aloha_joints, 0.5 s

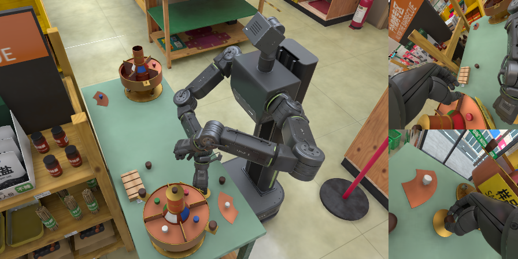R joints 62 -1 -87 85 45 -57 28, 433 203 35, 0 0 -100, 48 88 0, 12, tips 13 25 104, 20 50 105, 6 49 105, -8 34 49, -18 35 44. L joints 121 59 -106 106 108 -59 0, 512 194 312, 0 0 -100, -69 72 0, 10, tips 12 -28 104, 20 -51 105, 6 -51 105, -9 -34 56, -19 -34 49. Torso joints 665. Base. Camera 775 791 1170, -30 -61 -74, -90 44 1
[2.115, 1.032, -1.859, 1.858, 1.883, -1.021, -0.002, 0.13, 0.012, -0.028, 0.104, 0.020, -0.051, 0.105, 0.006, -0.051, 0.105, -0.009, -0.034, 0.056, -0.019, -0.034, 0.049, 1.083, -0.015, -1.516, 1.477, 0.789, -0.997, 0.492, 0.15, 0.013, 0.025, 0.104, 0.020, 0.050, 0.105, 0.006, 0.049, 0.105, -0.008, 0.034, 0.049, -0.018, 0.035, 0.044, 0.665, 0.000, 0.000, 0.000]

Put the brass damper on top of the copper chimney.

[2.114, 1.033, -1.859, 1.861, 1.881, -1.019, -0.001, 0.13, 0.012, -0.027, 0.104, 0.020, -0.051, 0.105, 0.005, -0.051, 0.105, -0.009, -0.034, 0.055, -0.018, -0.034, 0.049, 1.143, 0.254, -1.440, 1.846, 0.795, -1.163, 0.651, 0.00, 0.014, 0.035, 0.101, 0.019, 0.044, 0.103, 0.005, 0.045, 0.103, -0.009, 0.034, 0.049, -0.018, 0.035, 0.043, 0.666, 0.000, 0.000, 0.000]
